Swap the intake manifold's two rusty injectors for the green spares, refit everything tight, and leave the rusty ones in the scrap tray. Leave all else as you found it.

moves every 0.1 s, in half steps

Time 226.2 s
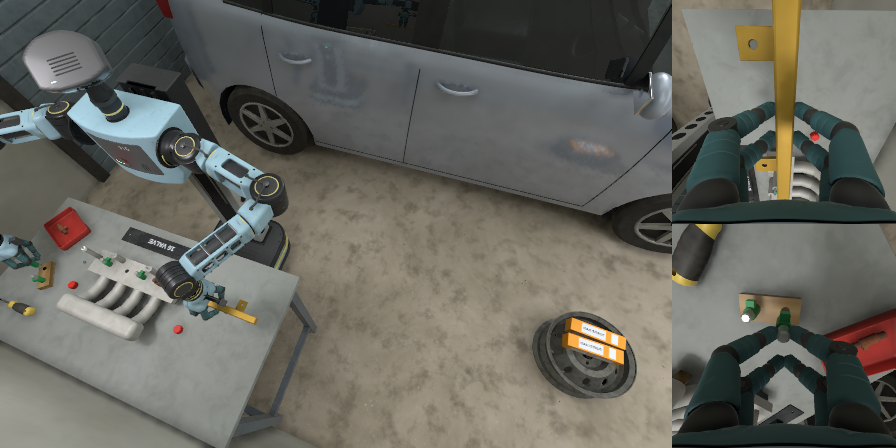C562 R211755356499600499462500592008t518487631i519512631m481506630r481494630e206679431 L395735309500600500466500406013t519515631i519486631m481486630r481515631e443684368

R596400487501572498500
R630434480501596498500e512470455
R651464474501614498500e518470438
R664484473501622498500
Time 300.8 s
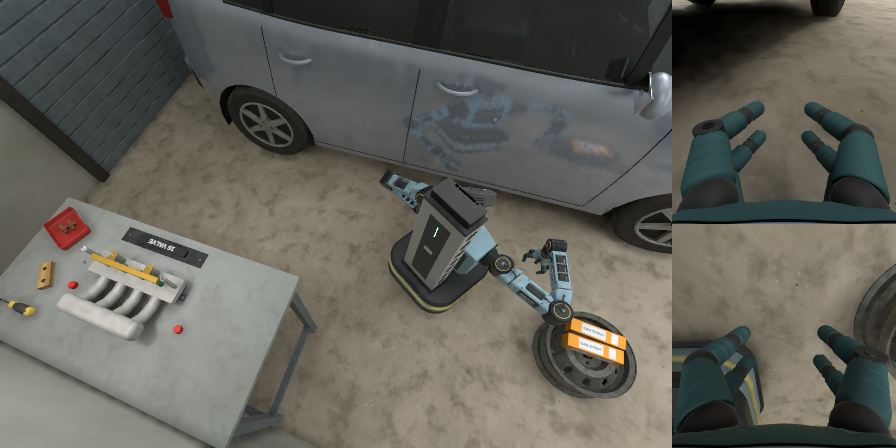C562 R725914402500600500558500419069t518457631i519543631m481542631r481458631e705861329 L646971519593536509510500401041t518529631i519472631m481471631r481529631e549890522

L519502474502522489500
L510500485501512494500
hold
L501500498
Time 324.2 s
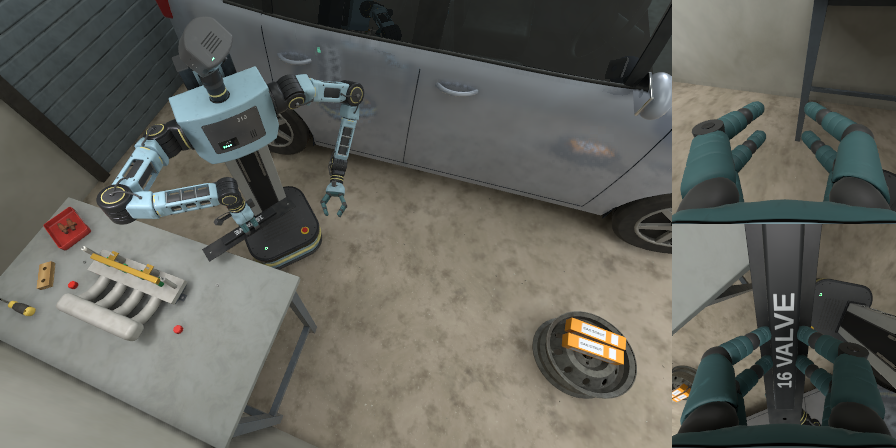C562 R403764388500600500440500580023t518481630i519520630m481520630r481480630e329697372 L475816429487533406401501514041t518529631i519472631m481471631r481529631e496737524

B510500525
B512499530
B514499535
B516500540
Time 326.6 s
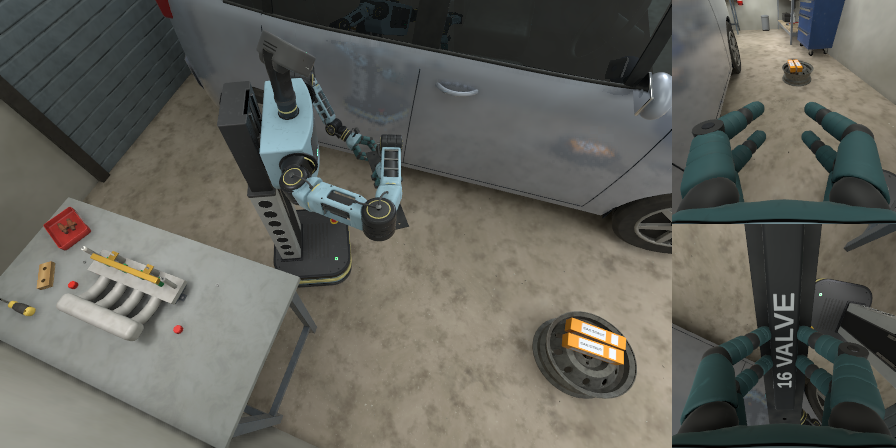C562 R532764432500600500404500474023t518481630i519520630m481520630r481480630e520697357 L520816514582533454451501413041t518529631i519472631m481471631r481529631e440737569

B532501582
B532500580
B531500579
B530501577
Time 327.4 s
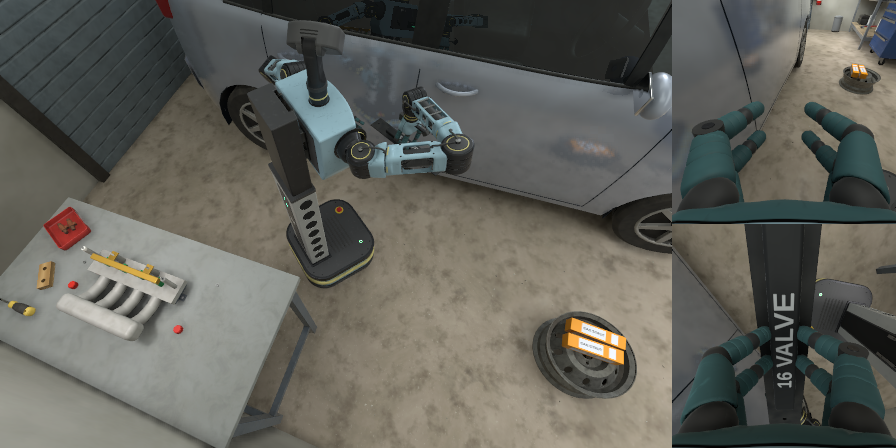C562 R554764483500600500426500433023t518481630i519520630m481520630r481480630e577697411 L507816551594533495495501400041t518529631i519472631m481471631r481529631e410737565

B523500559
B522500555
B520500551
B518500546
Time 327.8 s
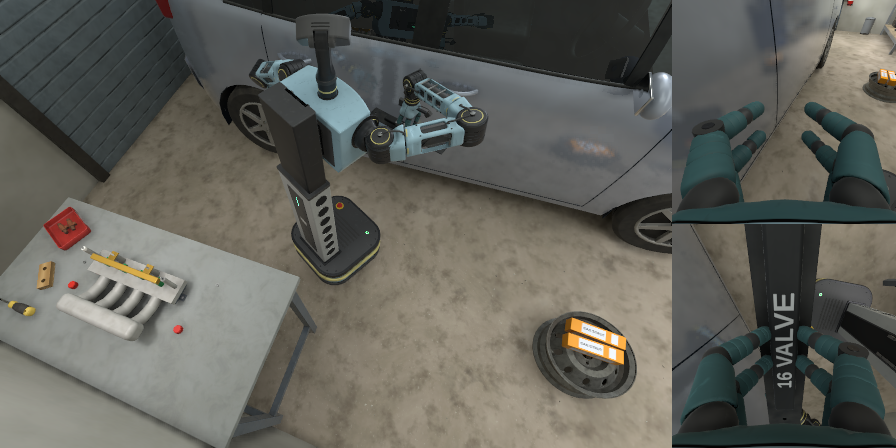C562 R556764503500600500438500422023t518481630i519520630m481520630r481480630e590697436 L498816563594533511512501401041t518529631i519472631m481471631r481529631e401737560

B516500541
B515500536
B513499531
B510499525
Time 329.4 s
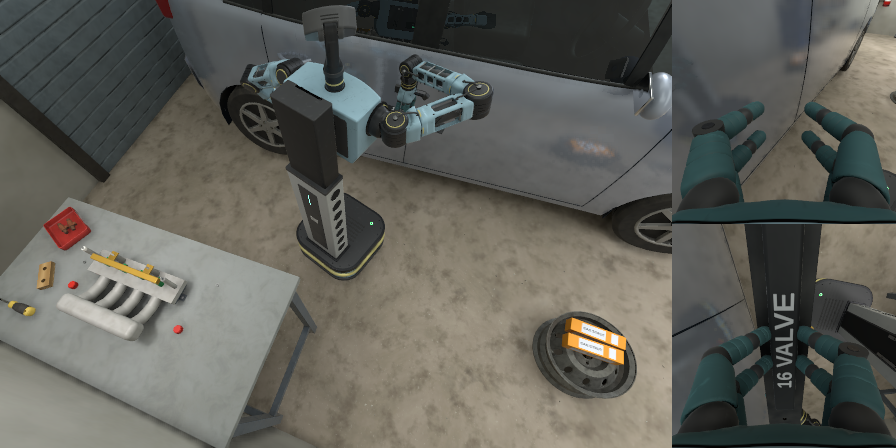C562 R555764522500600500451500413023t518481630i519520630m481520630r481480630e599698461 L488817572591533526527501404041t518529631i519472631m481471631r481529631e392738553

R499528497e500532500 L500528500e499532502
R501536498e500538500 L500536500e499538502
R501544498e500546500 L499544497e500546500
R499552497e500552500 L499552497e503554499
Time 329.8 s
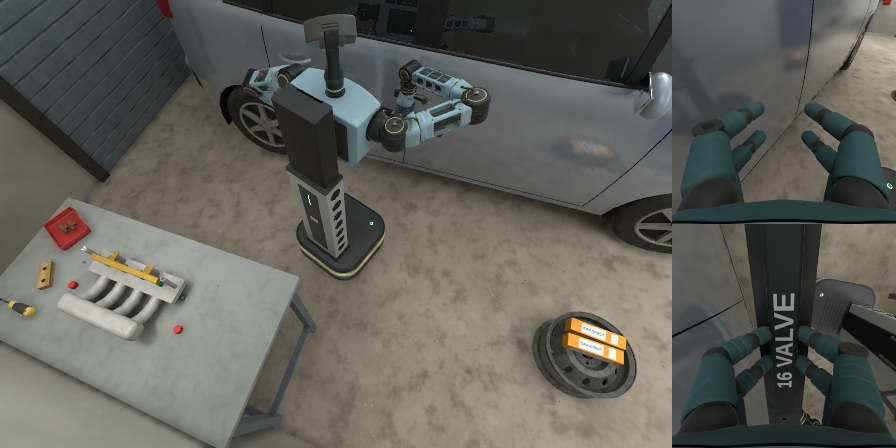C562 R555770523500600500451500413023t518481630i519520630m481520630r481480630e599704461 L488823572591533526527501404041t518529631i519472631m481471631r481529631e392744553

R499558497e501556503 L499560497e504560498
R499562497e501558503 L500564500e504562498
R499560497e499558502 L500562500e504560498
R499552497e500552500 L501552498e500554500
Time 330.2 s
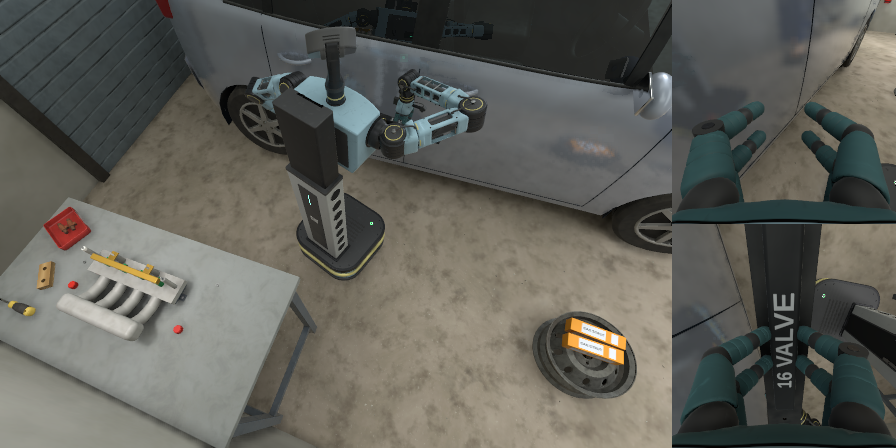C562 R555781522500600500451500413023t518481630i519520630m481520630r481480630e599714462 L488834572591533526527501404041t518529631i519472631m481471631r481529631e393754553

R499550497e500552500 L499550497e500552500
R501550498e500552500 L499550497e500552500
R501550498e500552500 L498550499e500552500
R501550498e500552500 L500550500e500552500
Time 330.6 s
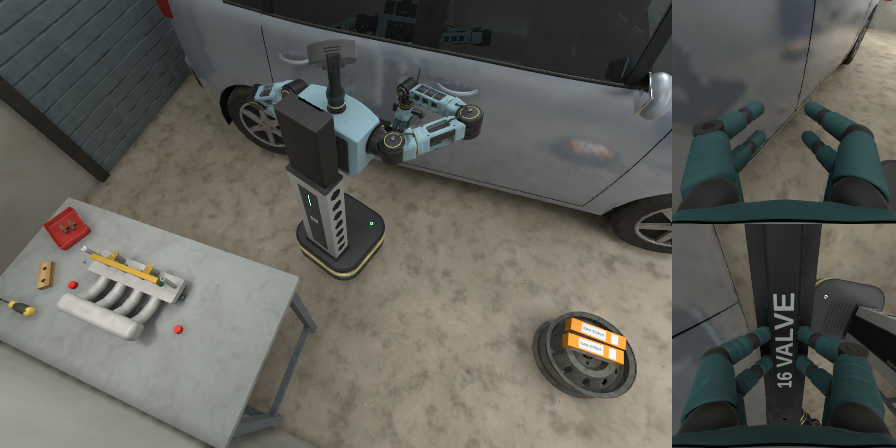C562 R555790522500600500451500413023t518481630i519520630m481520630r481480630e599722462 L488842572591533526527501404041t518529631i519472631m481471631r481529631e393763553

R499548497e500550500 L501550498e500552500
R498550499e499552502 L501552498e500554500
R498554499e499554502 L499554497e500556500
R498556499e500558500 L498556499e500558500
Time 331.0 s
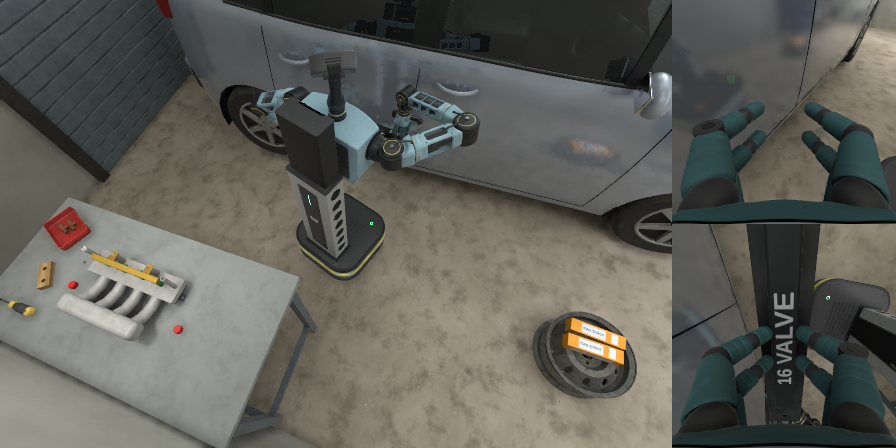C562 R555799522500600500451500413023t518481630i519520630m481520630r481480630e599731462 L488851572591533526527501404041t518529631i519472631m481471631r481529631e393772553

R499554497e500558500 L498554499e500556500
R499550497e500554500 L500552500e500554500
R501550498e500552500 L501550498e500552500
R501550498e500552500 L501550498e502552501
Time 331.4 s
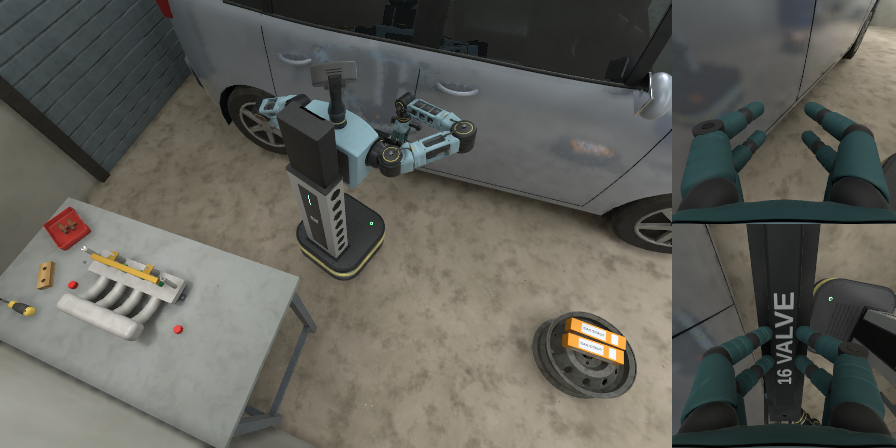C562 R555808522500600500451500413023t518481630i519520630m481520630r481480630e599741462 L488861572591533526527501404041t518529631i519472631m481471631r481529631e393781553

R501550498e500552500 L501550498e502552501
R499548497e500550500 L500550500e500550500
R499548497e500550500 L498550499e500550500
R499548497e500550500 L498550499e500550500
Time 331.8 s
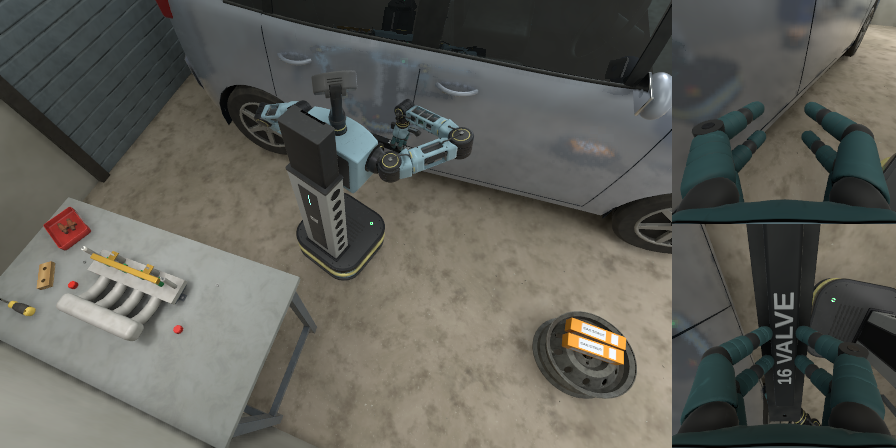C562 R555816522500600500451500413023t518481630i519520630m481520630r481480630e599749462 L488869572591533526527501404041t518529631i519472631m481471631r481529631e393790553

R501550498e500550500 L499550497e500550500
R500550500e500550500 L501548498e500550500
R500548500e499550502 L501548498e500550500
R498548499e500550500 L500548500e500550500
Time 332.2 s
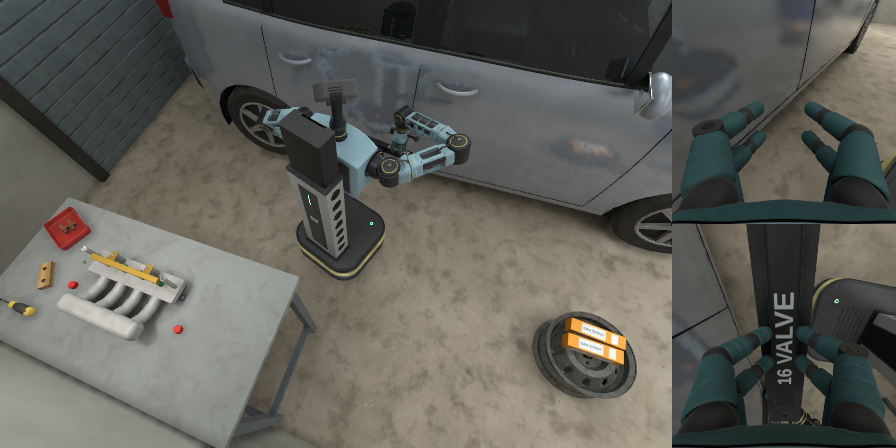C562 R555825523500600500451500413023t518481630i519520630m481520630r481480630e599758462 L488878572591533526527501404041t518529631i519472631m481471631r481529631e393798553

R499548497e500550500 L498548499e500550500
R499546497e500550500 L498548499e500550500
R501548498e500550500 L499550497e500552500
R501550498e500552500 L501552498e500554500
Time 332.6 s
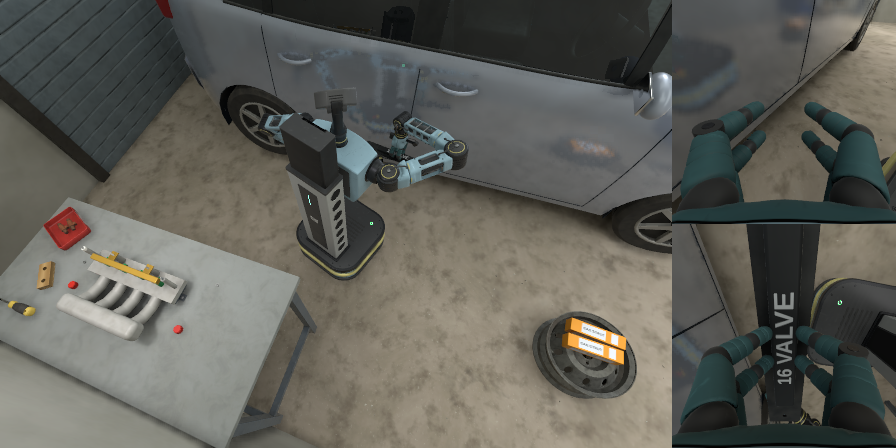C562 R555833522500600500451500413023t518481630i519520630m481520630r481480630e599766462 L488886572591533526527501404041t518529631i519472631m481471631r481529631e393806553

R501552498e500554500 L501552498e500554500
R499552497e500554500 L500550500e500552500
R498550499e500552500 L500550500e500550500
R498548499e500550500 L500548500e500550500
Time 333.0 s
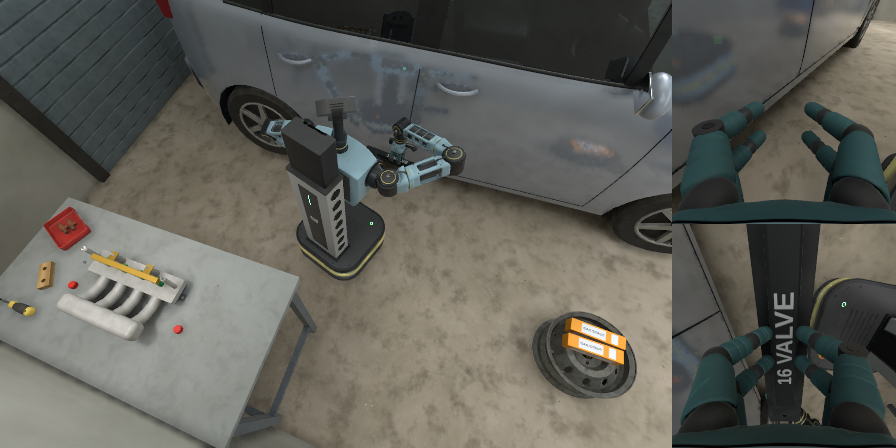C562 R555842522500600500451500413023t518481630i519520630m481520630r481480630e599775462 L488895572591533526527501404041t518529631i519472631m481471631r481529631e393815553

R498548499e500550500 L500550500e500552500
R501550498e500552500 L498552499e500552500
R501550498e500550500 L498550499e500552500
R501550498e500552500 L501550498e500552500
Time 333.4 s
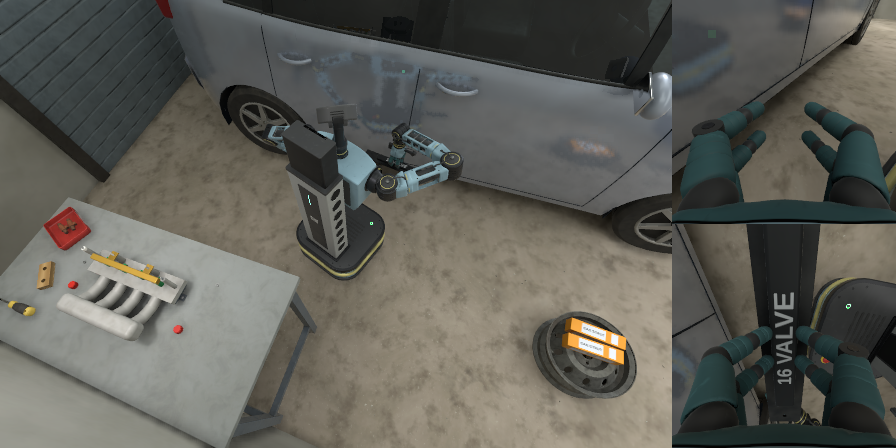C562 R555851522500600500451500413023t518481630i519520630m481520630r481480630e599784462 L488904572591533526527501404041t518529631i519472631m481471631r481529631e393824553

R498548499e500552500 L501548498e499552502
R498548499e500552500 L501548498e499550502
R498542499e500548500 L500544500e498546503
R501536498e498544499 L500536500e498540503
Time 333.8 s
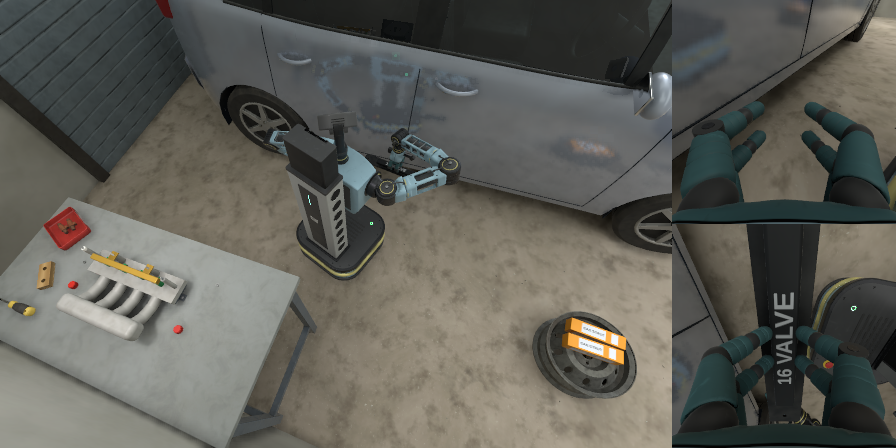C562 R555859522500600500451500413023t518481630i519520630m481520630r481480630e599792462 L488912572591533526527501404041t518529631i519472631m481471631r481529631e393832553

R501528498e500534500 L500528500e498532503
R501520498e500524500 L498520499e499522502
R498512499 L498512499
hold
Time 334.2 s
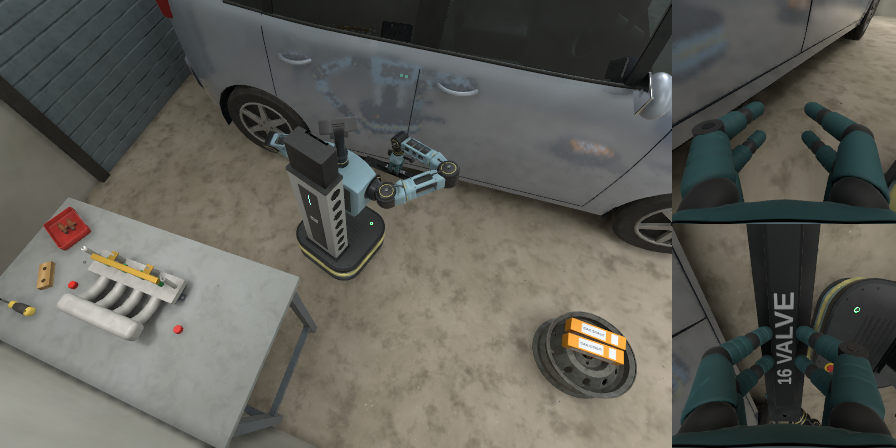C562 R555863522500600500451500413023t518481630i519520630m481520630r481480630e599797461 L488916572591533526527501404041t518529631i519472631m481471631r481529631e392836554

hold
hold
hold
R501502498 L501504498
R501510498e500512500 L501510498e500514500
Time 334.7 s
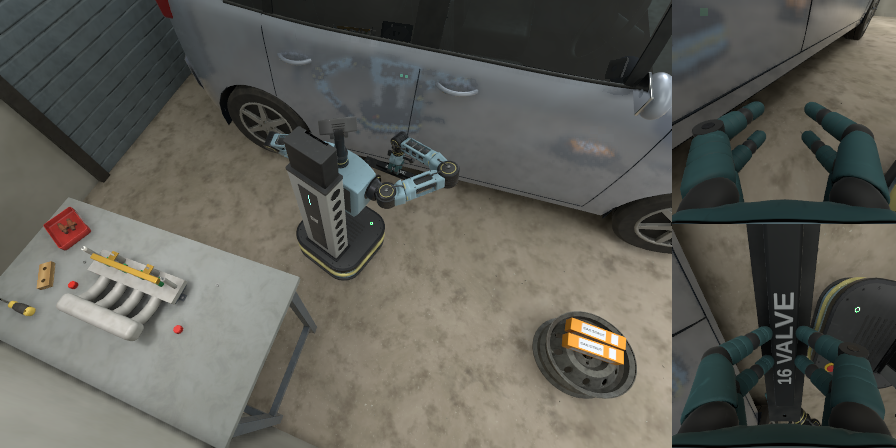C562 R555864522500600500451500413023t518481630i519520630m481520630r481480630e599797462 L488916572591533526527501404041t518529631i519472631m481471631r481529631e392837553

R501522498e500524500 L500522500e500524500
R500534500e500536500 L500534500e499536502
R500544500e500546500 L500546500e500548500
R498556499e500556500 L500558500e501558498
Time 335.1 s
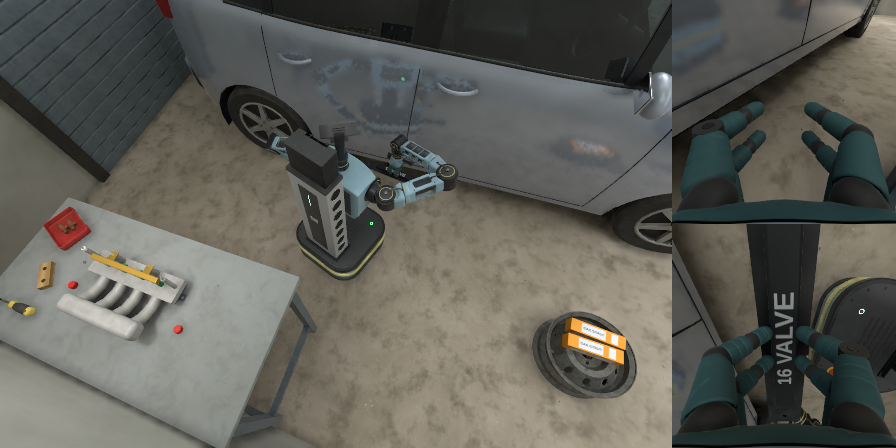C562 R555870523500600500451500413023t518481630i519520630m481520630r481480630e599802462 L488923572591533526527501404041t518529631i519472631m481471631r481529631e392842553

R499566497e502562501 L500566500e505566496
R499562497e500558500 L500560500e504560498
R501556498e500554500 L501554498e501556498
R501550498e500552500 L499552497e500554500
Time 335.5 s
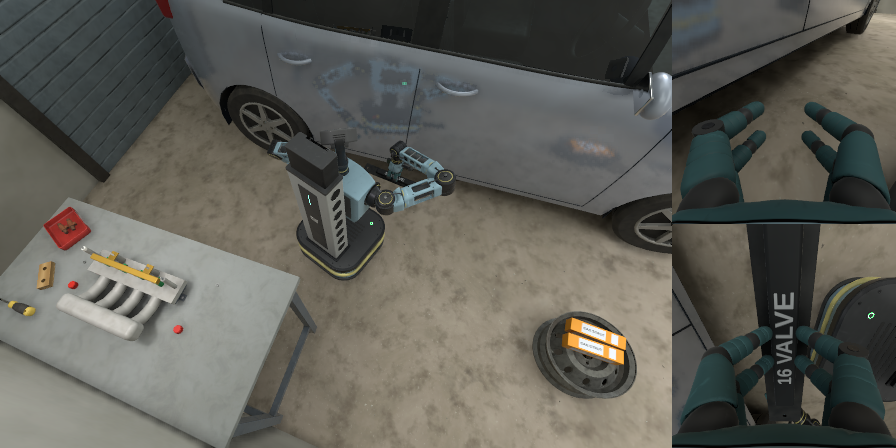C562 R555880522500600500451500413023t518481630i519520630m481520630r481480630e599812462 L488933572591533526527501404041t518529631i519472631m481471631r481529631e393852553

R500552500e500554500 L498554499e500554500
R500554500e500554500 L500554500e500556500
R500554500e500556500 L500556500e500556500
R501554498e500556500 L500556500e500558500
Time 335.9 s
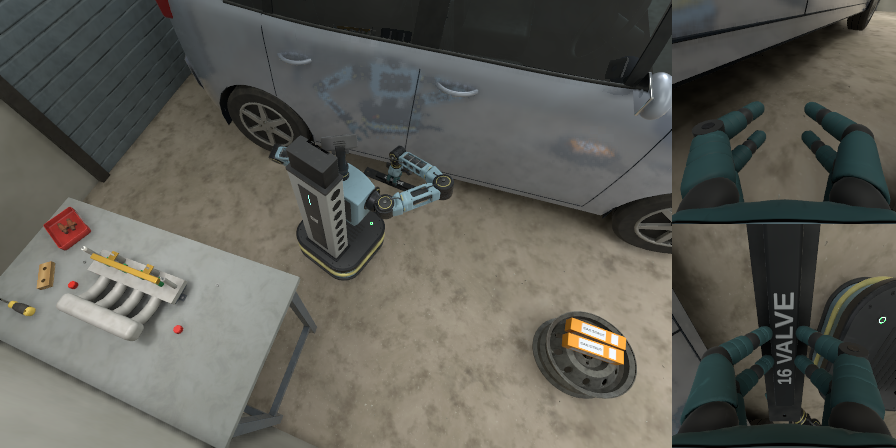C562 R555890522500600500451500413023t518481630i519520630m481520630r481480630e599821462 L488942572591533526527501404041t518529631i519472631m481471631r481529631e393862553

R499554497t500521491m500465480r500535480e500558500 L500556500e500558500
R499556497e500558500 L500556500e500556500
R498554499e500556500 L500554500e500556500
R500554500e500554500 L500554500e500554500
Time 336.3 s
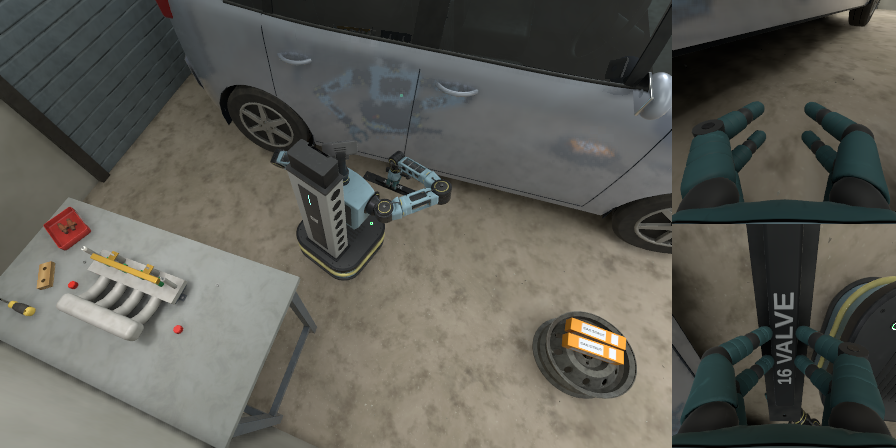C562 R555899522500600500451500413023t518481630i519520630m481520630r481480630e599831462 L488952572591533526527501404041t518529631i519472631m481471631r481529631e393871553

R500552500e500554500 L500552500e500554500
R500552500e500554500 L501552498e500554500
R500552500e500554500 L501552498e500554500
R500552500e500554500 L498552499e500554500
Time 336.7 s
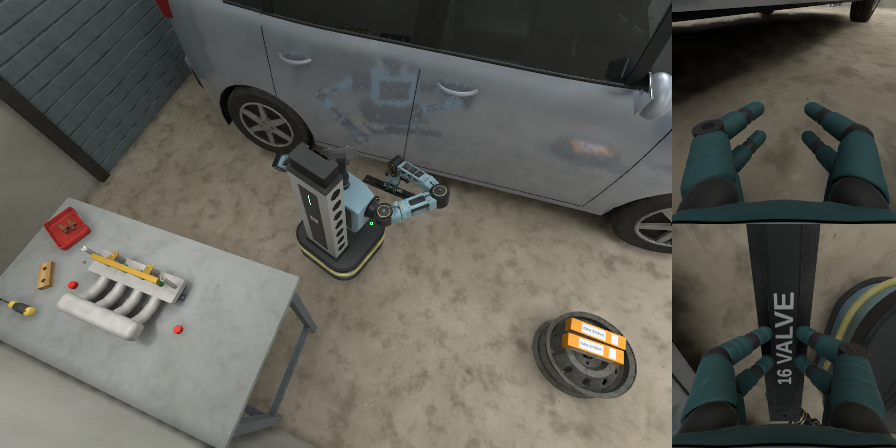C562 R555908522500600500451500413023t518481630i519520630m481520630r481480630e599840462 L488961572591533526527501404041t518529631i519472631m481471631r481529631e393880553

R501552498e500554500 L498552499e500554500
R501550498e500552500 L500550500e499552502
R499542497e499550497 L500544500e498548503
R498532499e498540499 L500534500e496538502
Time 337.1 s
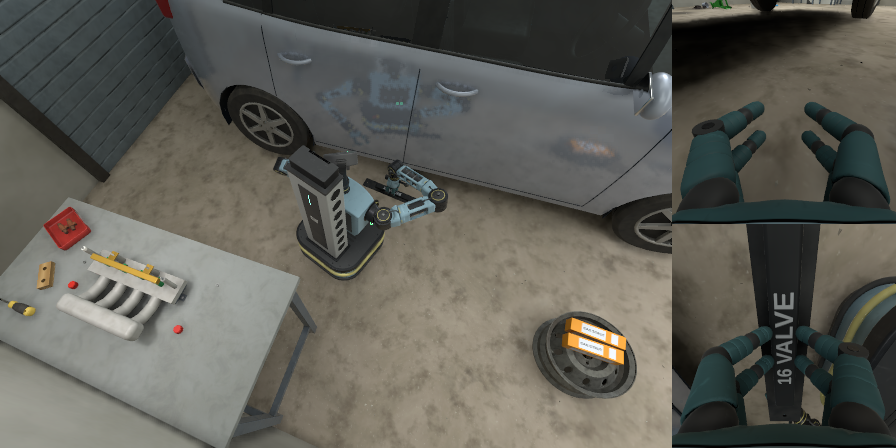C562 R555917522500600500451500413023t518481630i519520630m481520630r481480630e599849462 L488969572591533526527501404041t518529631i519472631m481471631r481529631e393889553

R498520499e500528500 L500520500e496522502
hold
R500502500
hold
hold
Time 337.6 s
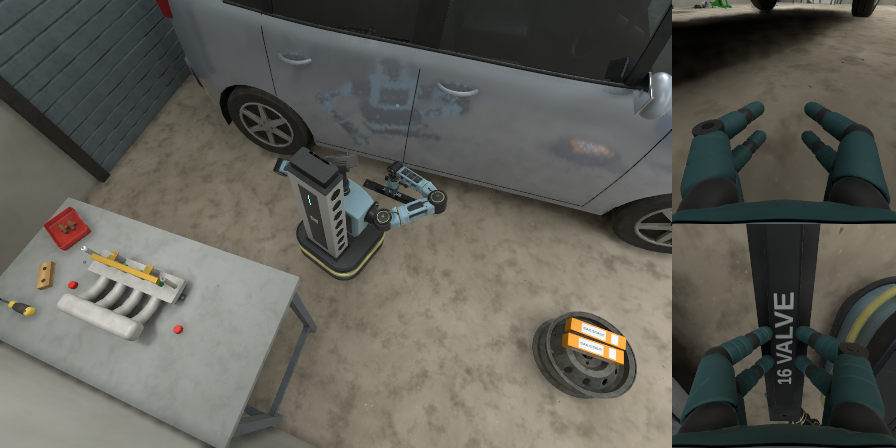C562 R555918522500600500451500413023t518481630i519520630m481520630r481480630e599852461 L488971572591533526527501404041t518529631i519472631m481471631r481529631e392892553

R506514509500498500500
R513530520500496500500
R525554539500492500500
R533574556500490500500
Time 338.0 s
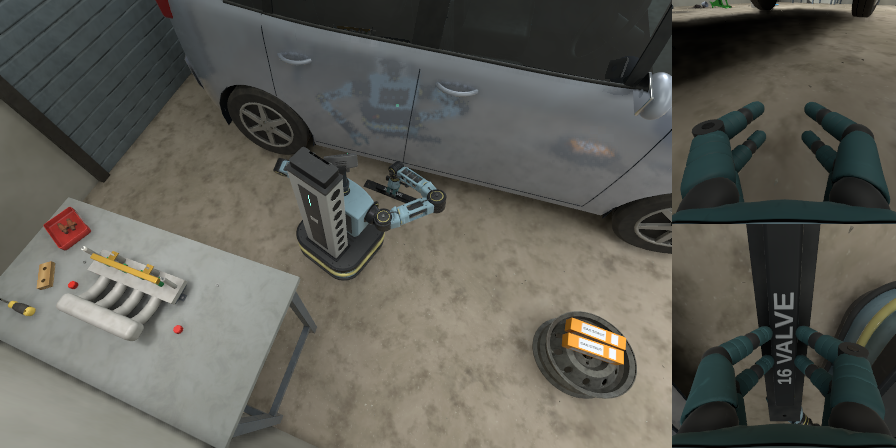C562 R557924527500600499454500411023t518481630i519520630m481520630r481480630e599854464 L488971572591533526527501404041t518529631i519472631m481471631r481529631e392892553

R540592568500488500500
R542600572503486499500
R544606570503486499500
R541608566503488499500
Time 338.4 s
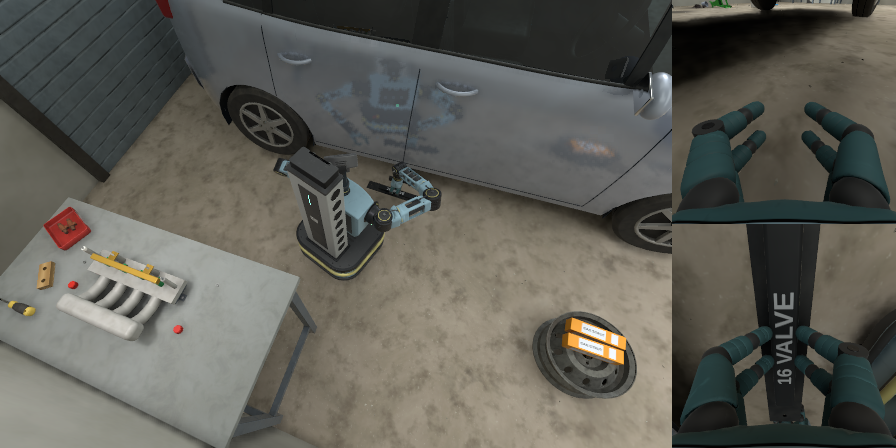C562 R564941539500600499460499408023t518481630i519520630m481520630r481480630e596863472 L488971572591533526527501404041t518529631i519472631m481471631r481529631e392892553

R537612558503490499500
R530614550503490499500
R523616538
R518618528503494499500
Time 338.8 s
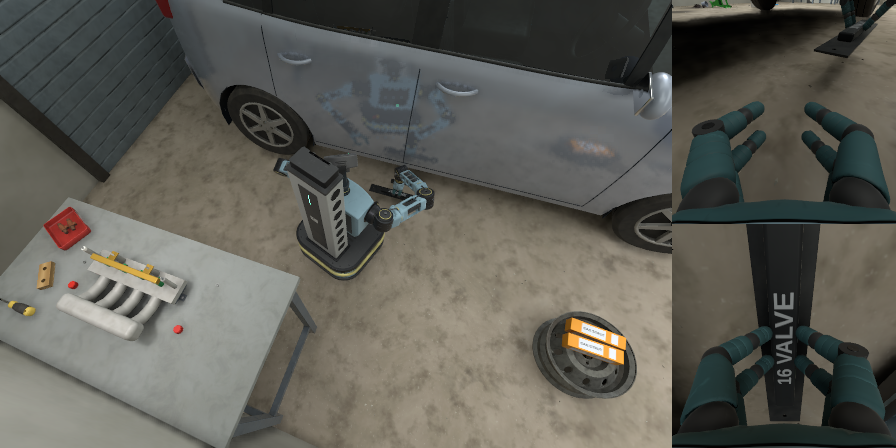C562 R569961547499600499465499406023t518481630i519520630m481520630r481480630e591873480 L488971572591533526527501404041t518529631i519472631m481471631r481529631e392892553

R512614519e462560530
R507608511e461556528
R503588507502498497500
R502568501
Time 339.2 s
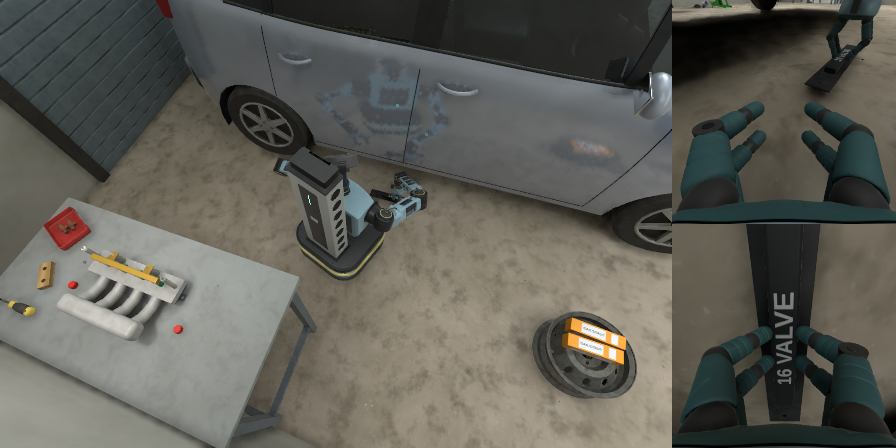C562 R570978549500600499466499406023t518481630i519520630m481520630r481480630e584883485 L488971572591533526527501404041t518529631i519472631m481471631r481529631e392892553

R500546500
R500532500
R500522500
R500514500
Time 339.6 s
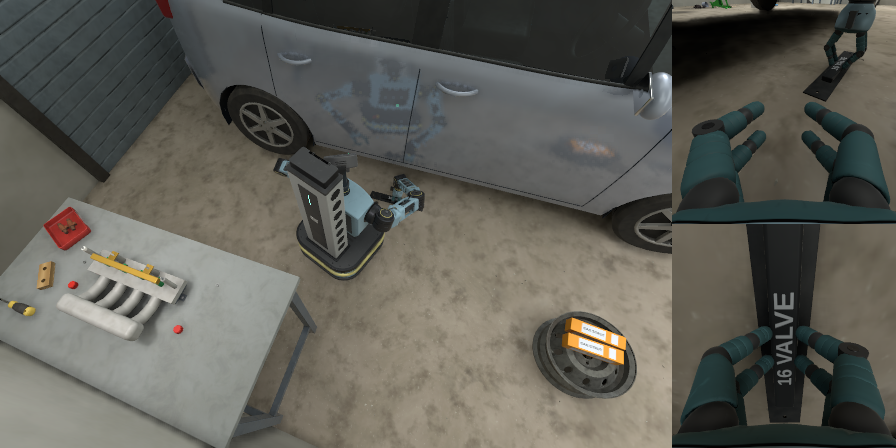C562 R570983549500600500467500406023t518481630i519520630m481520630r481480630e581887486 L488971572591533526527501404041t518529631i519472631m481471631r481529631e392892553

hold
R499512497
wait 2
R498508496t500516495i500472487m500473487r500528487
R498504496t500505499i500490497m500490497r500510497
R499502497t500499500i500501500m500501500r500499500
